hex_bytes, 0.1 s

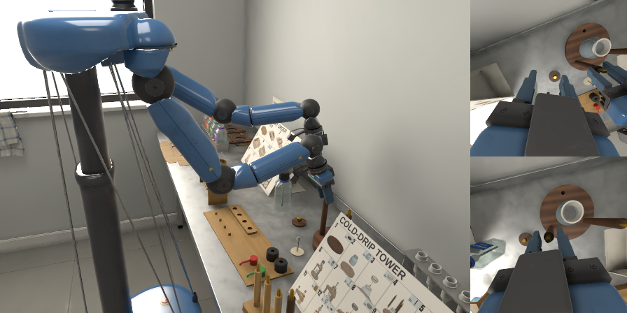R 333 639 1121, 35 93 11, 31 0 -95, 34. L 332 574 1262, 25 97 -7, -21 -1 -98, 48. Base. Camera 824, 0 40 92, 100 -1 0

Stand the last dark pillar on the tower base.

85B81C7107E8817815A468008008008008008007C1800800800
